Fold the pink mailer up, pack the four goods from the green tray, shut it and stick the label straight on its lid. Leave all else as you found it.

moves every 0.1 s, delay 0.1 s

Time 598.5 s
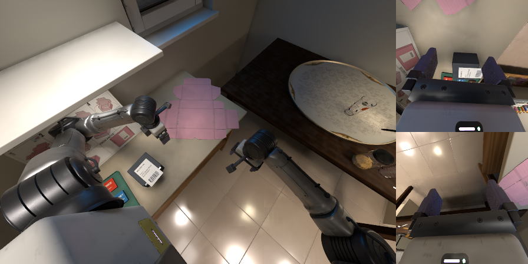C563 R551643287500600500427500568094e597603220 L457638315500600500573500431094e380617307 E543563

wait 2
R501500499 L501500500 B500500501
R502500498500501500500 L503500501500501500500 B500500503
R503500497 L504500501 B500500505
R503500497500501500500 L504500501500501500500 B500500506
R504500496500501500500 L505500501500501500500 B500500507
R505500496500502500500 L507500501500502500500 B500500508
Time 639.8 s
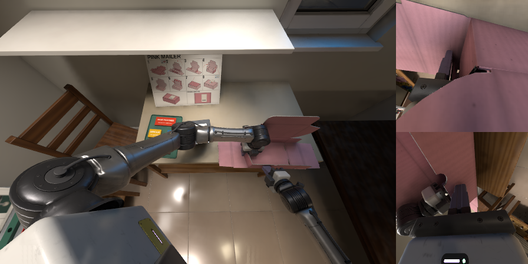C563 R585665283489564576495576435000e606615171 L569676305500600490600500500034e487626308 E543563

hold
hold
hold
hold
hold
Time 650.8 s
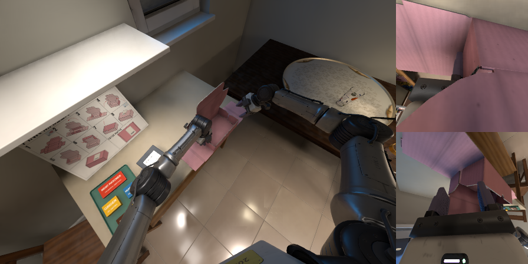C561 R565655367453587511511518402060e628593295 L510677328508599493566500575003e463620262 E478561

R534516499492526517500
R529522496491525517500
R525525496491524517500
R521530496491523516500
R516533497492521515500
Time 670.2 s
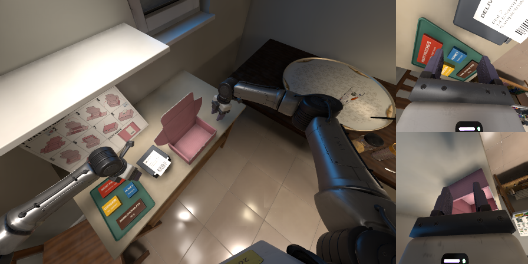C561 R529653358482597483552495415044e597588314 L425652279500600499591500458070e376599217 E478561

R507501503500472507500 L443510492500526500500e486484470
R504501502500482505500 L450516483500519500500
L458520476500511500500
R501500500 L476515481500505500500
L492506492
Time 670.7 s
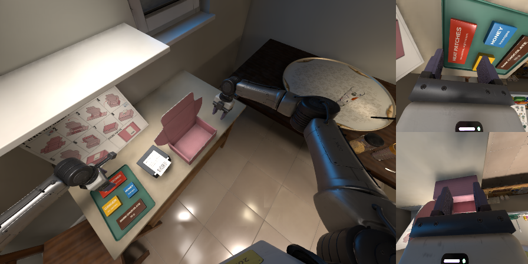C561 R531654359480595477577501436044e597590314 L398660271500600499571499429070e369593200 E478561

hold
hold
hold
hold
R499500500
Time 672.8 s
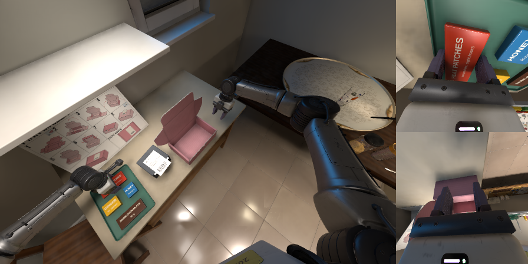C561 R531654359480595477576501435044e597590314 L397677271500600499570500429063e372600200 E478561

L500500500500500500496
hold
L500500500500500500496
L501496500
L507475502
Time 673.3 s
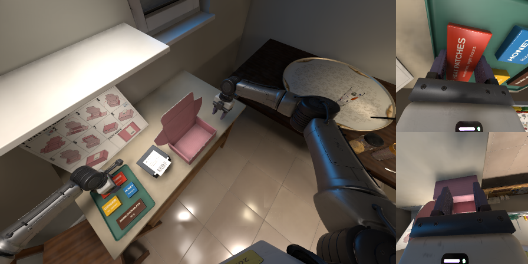C561 R531654359480595477576500435044e597590314 L397677271500600499570500429057e372600200 E478561

L514454504
L527451507
L541460507500500500500e501491518
L554470509500499500500e506498528
L561478510500498500500e511504536
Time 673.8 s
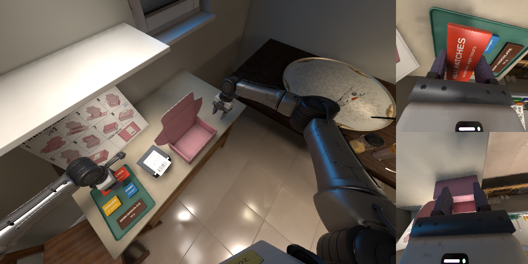C561 R531654359480595477576500435044e597590314 L412657273499600500571500429057e371595203 E478561

L564485510500497500500
L564490511500496499500
L563494514500496499500
L562496518500496500500
L558497526500497500500
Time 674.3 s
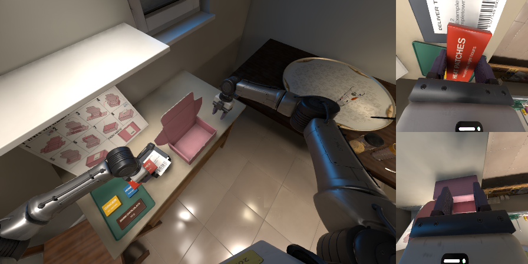C561 R531654359480595477576500435044e597590314 L445651280499600500575500434057e381600225 E478561

L553498535
L550498542e545502548
L548499545e547499545
L547500547e550499541
L546502547e553500536
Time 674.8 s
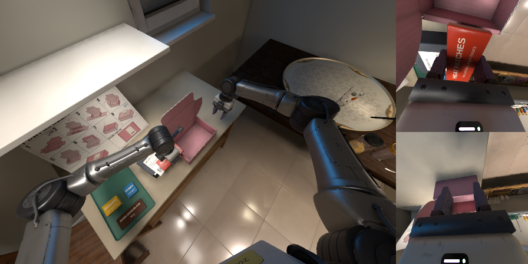C561 R531654359480595477576500435044e597590314 L473650300499600499576500435057e404604251 E478561

L543506547e555498532
L540511547e556498527
L535520545e556500521
L529525539
L516518523
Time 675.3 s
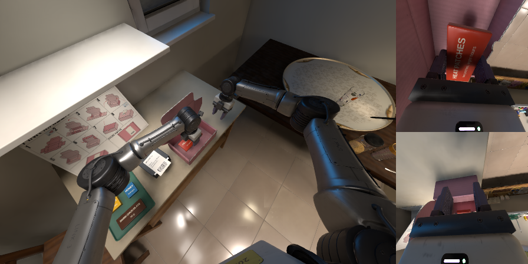C561 R531654359480595477576500435044e597590314 L495656324499600499576500435057e433604267 E478561

L504507509
hold
L497501500
hold
hold
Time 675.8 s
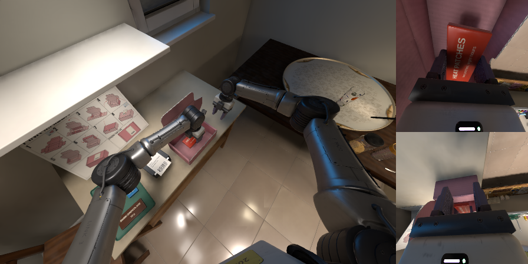C561 R531654359480595477576501435044e597590314 L497659328499600500576500435057e442604269 E478561

L500514500
L500528500
L500534500
L500531500
L499525500
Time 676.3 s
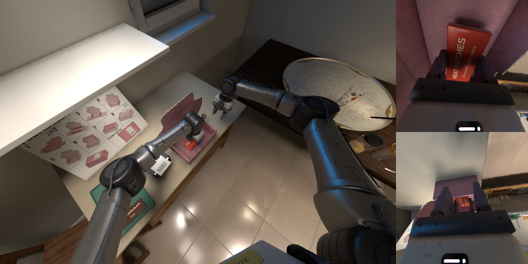C561 R531654359480595477576500435044e597590314 L497671328500600500576500435057e445609268 E478561

L500517500
L500509501
L500505500500500500513
L500502500
L500501500
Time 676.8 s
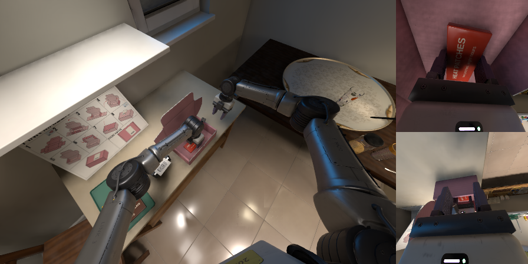C561 R531654359480595477576500435044e597590314 L497678328500600500576500435057e448612266 E478561

hold
hold
hold
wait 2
L499475499500500500492
L497450496e476479507
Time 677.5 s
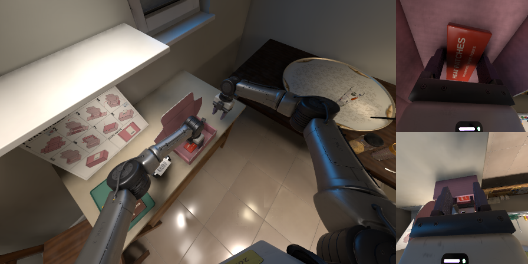C561 R531654359480595477576500435044e597590314 L497677328499600500576500435070e448613266 E478561

L491443490e467476505
L484452482e463482499
L476465470e456490491
L469477460e449496483
L462487454e446500476
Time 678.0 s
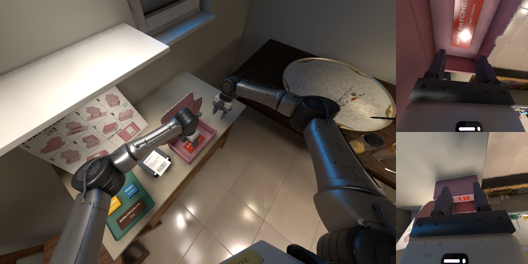C561 R531654359480595477576501435044e597590314 L489652318500600500576500435062e430604266 E478561

L458493452
L456498451
L456500451
L456501451
L456501451
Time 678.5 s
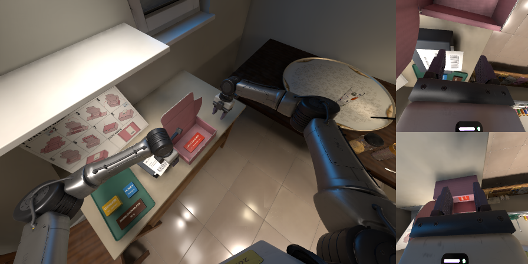C561 R531654359480595477576501435044e597590314 L467650293500600500576500435062e402604250 E478561

L457502450499501500500
L458504448499502500500e460492448
R500500500 L460505448499503500500
L461507447499504500500
L463510447500504500500
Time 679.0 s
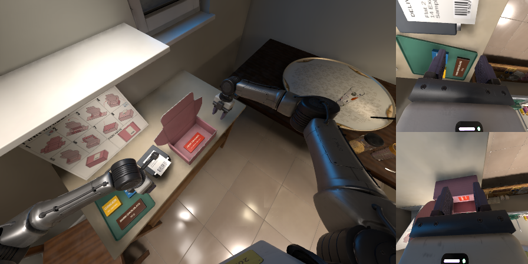C561 R531654359480595477576501435044e597590314 L445651267500600500574500433062e380602223 E478561

L464512448500504500500
L464518451
L466522457499502501500
L479515473
L493505491
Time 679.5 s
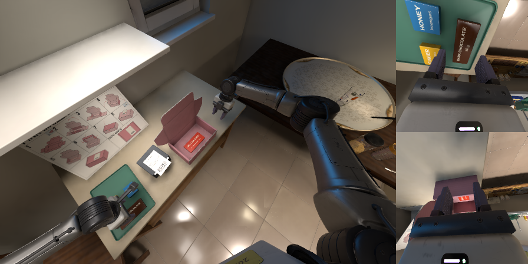C561 R531654359480595477576501435044e597590314 L427660241499600499570500429062e369596190 E478561

hold
hold
hold
hold
L501520501500499500503
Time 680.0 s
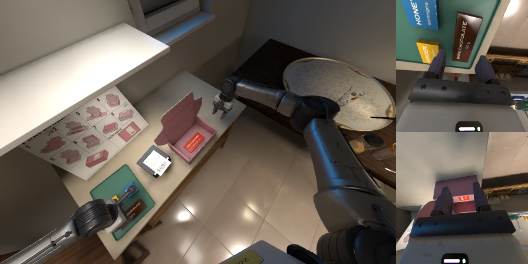C561 R531654359480595477576500435044e597590314 L426660241499600499570500429062e369595187 E478561

L502537501
L503536499e505515505
L501524499e503508504
L499515500
L499510501500500500496
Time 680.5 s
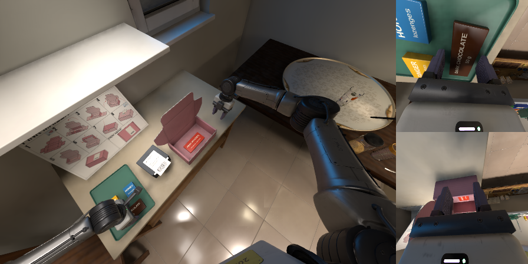C561 R531654359480595477576500435044e597590314 L427675241499600499571500429065e370600189 E478561

L501507500
L501505500
hold
L499500500500500500496
hold
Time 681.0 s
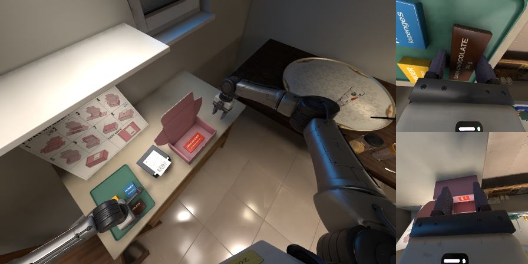C561 R531654359480595477576500435044e597590314 L427677241499600499571500429058e371602189 E478561

L500500500500500500496
hold
L500500500500500500496
hold
hold
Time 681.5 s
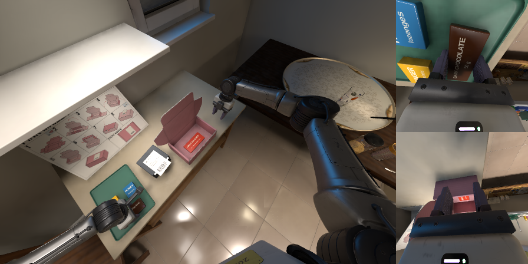C561 R531654359480595477576500435044e597590314 L427677241499600499571500429052e371602189 E478561

L504474506
L510450514500500500496
L518446526501499500500
L526457537
L534468546500498500500e514504560
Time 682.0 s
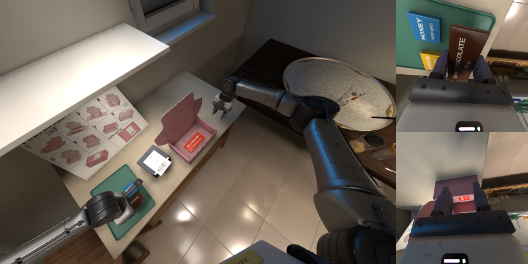C561 R531654359480595477576501435044e597590314 L432660248499600500571500430052e371599195 E478561

L538478551500497500500e522506567
L540486554500497500500
L541491554500496499500
L543495554
L544497553500498500500
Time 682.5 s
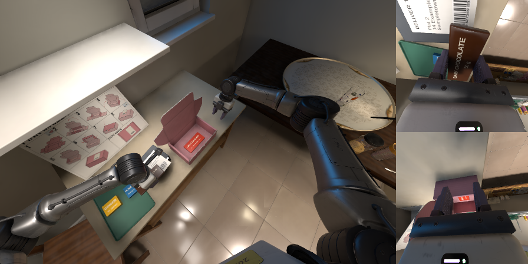C561 R531654359480595477576500435044e597590314 L453650276500600499575500434052e383603228 E478561

L545498552
L546499552501499500500
L547501552
L546502551e553496539
L544506551e554494534
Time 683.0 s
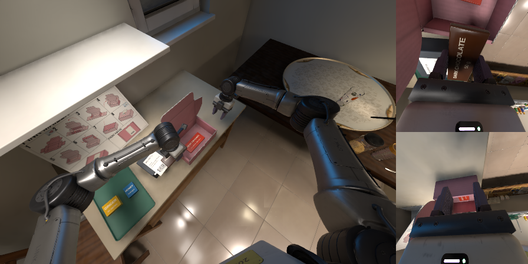C561 R531654359480595477576500435044e597590314 L477650304500600499576500436052e408605254 E478561

L541511550
L536520547
L530526540
L517519524
L505508509
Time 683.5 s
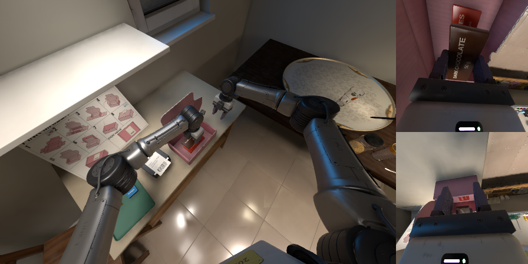C561 R531654359480595477576500435044e597590314 L497658327500600499576499436052e439604268 E478561

hold
hold
hold
hold
L500511500
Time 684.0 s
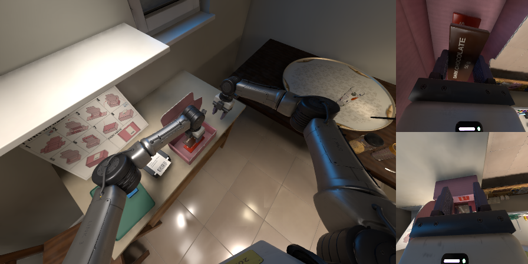C561 R531654359480595477576500435044e597590314 L497659328500600500576500436052e442605269 E478561

L499523500
L500528499
L500526500
L500521500
L499515501
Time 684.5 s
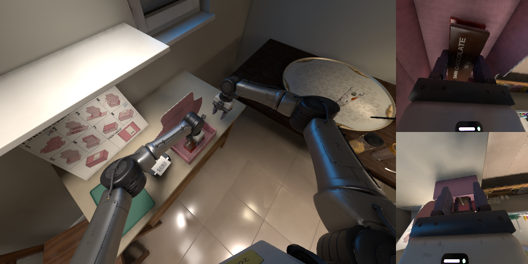C561 R531654359480595477576500435044e597590314 L497671328500600499576500436052e445609267 E478561

L500509500
L500505500500500500513
L500502500
L500501500
L500501500
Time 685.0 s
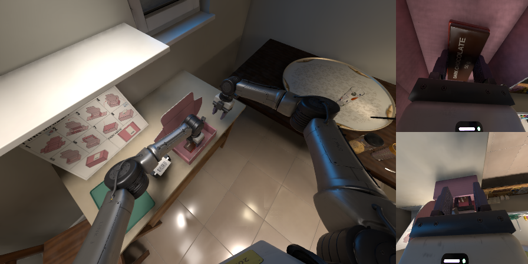C561 R531654359480595477576501435044e597590314 L497675328500600499576500436052e447611267 E478561

hold
hold
hold
hold
L498475498500500500504
L495451494e475478506
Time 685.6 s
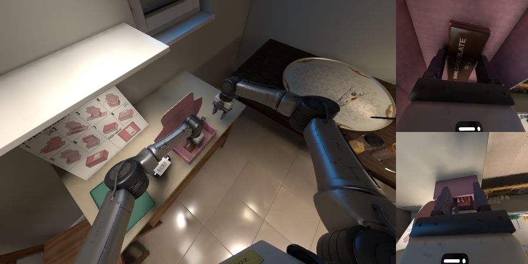C561 R531654359480595477576500435044e597590314 L497675328500600500576500436065e447612266 E478561

L487446486
L480458476
L472471464
L465481456
L459490453
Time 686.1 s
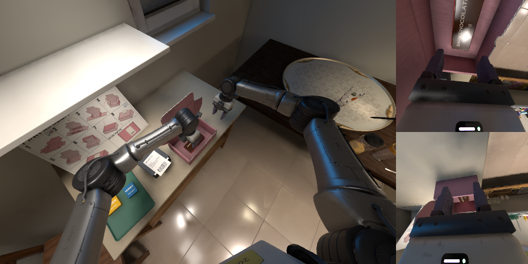C561 R531654359480595477576501435044e597590314 L490653318500600500576500435069e428604265 E478561

L456495452e445500468
L455498450
L454500450
L453502452
L451502456499501500500
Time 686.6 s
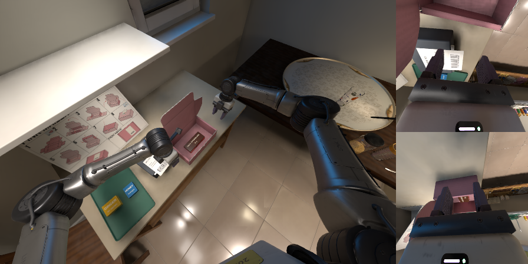C561 R531653359480595477576501435044e597590314 L467649293500600500576500435069e399604247 E478561

L448504463499503500500
L444507471500504500500
L442510477500504500500e467486449
L442514479499504501500
L447520475499504501500
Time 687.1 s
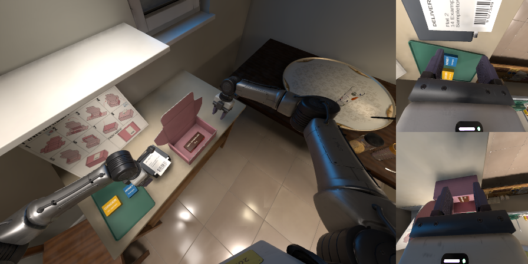C561 R531654359480595477576501435044e597590314 L439652275500600500573500432069e378600221 E478561

L456523471
L474515479500501500500
L491505492
hold
hold
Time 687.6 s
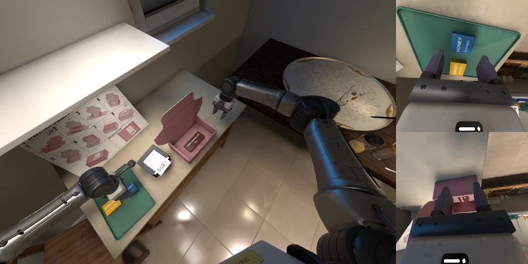C561 R531654359480595477576500435044e597590314 L420660265500600499570500429069e371597202 E478561

hold
hold
L502520501
L503537502
L503536500
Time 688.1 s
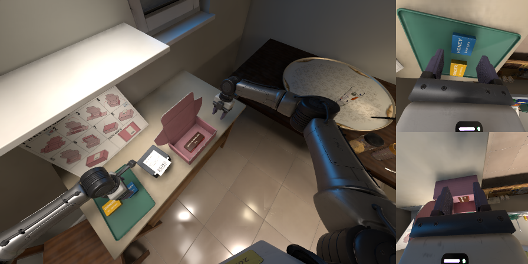C561 R531654359480595477576501435044e597590314 L421663265499600500570500429069e372599203 E478561

L501524500
L499515500
L499510500500500500496
L500507500
L501505500
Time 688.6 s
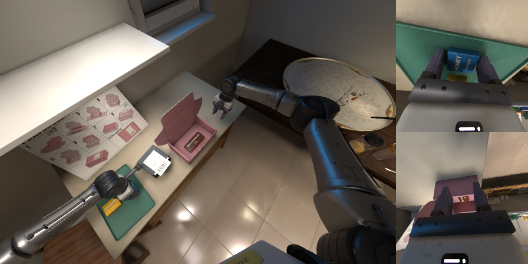C561 R531654359480595477576501435044e597590314 L421676265499600499570500429069e374605204 E478561

hold
hold
L499500500500500500496
hold
L500500500500500500496
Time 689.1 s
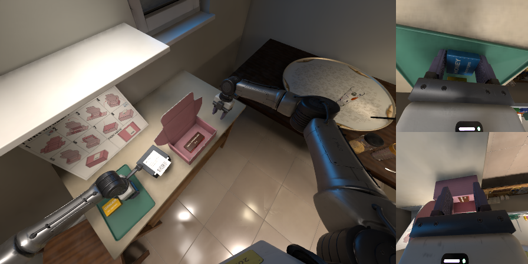C561 R531654359480595477576501435044e597590314 L421677265500600499570500429060e375605204 E478561

hold
L500500500500500500496
L500500500
L501496501
L506474503e496488505
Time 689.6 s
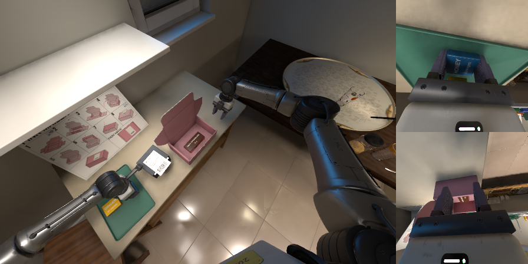C561 R531654359480595477576500435044e597590314 L421677265500600499570500429056e374605204 E478561

L513451507
L524445513500499500500
L537453518500498500500
L549467524500497500500
L555480529500496500500
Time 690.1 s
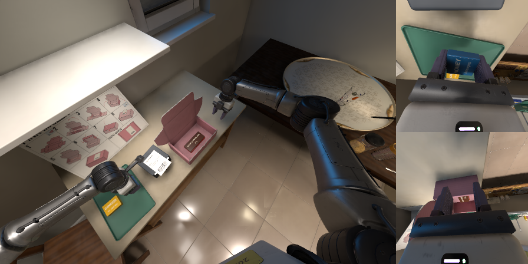C561 R531654359480595477576501435044e597590314 L431656270499600500571500430056e375599213 E478561

L556489534500495500500e535508558
L556493538500496500500
L553496543
L551499546500499499500
L549499547
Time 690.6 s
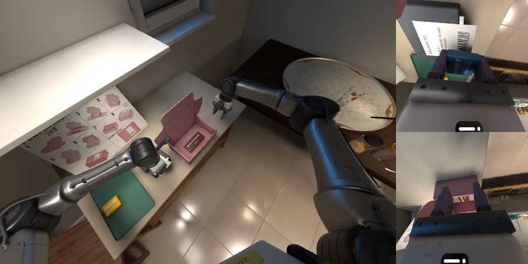C561 R531654359480595477576500435044e597590314 L460650289499600499576500435056e394604242 E478561

L548499548
L548500550
L547502551501500500500
L545506550e561492530
L541511549
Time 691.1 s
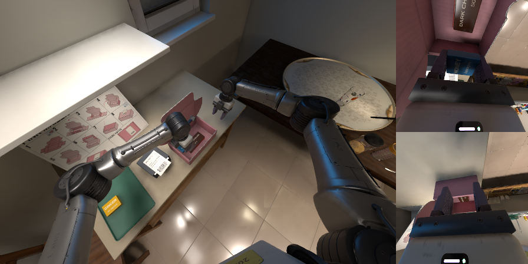C561 R531654359480595477576500435044e597590314 L486650315500600498576499435056e424604263 E478561

L535518545
L529525539
L517520525
L506509510
hold
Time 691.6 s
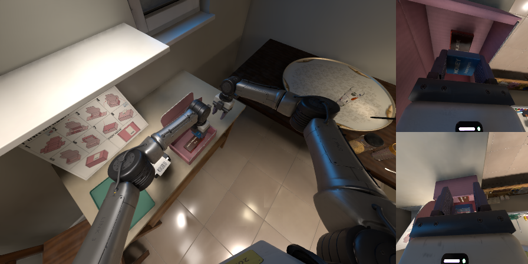C561 R531654359480595477576500435044e597590314 L504659335500600499576499435056e455602272 E478561

hold
hold
hold
L500519500
L499535500
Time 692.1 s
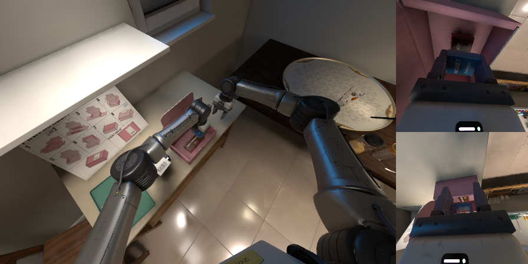C561 R531654359480595477576500435044e597590314 L504659336500600499576500435056e455602272 E478561

L500532499
L501519500
L500510501
L499505501500500500513
L499503500
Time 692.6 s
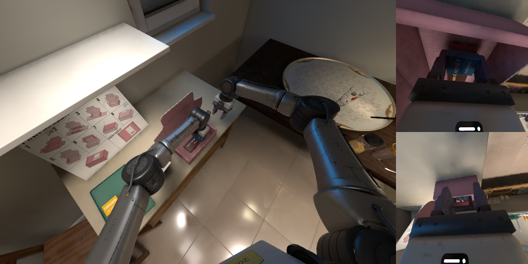C561 R531654359480595477576500435044e597590314 L504672336500600499576500435056e461607269 E478561

hold
hold
hold
hold
hold
hold
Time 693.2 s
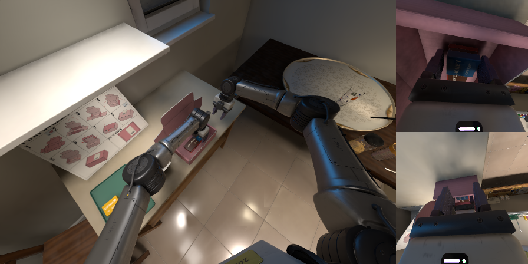C561 R531654359480595477576500435044e597590314 L504673336500600499576500435069e461607269 E478561

L498475497500500500497
L494453492e464482506
L485450483
L476462472
L468474460
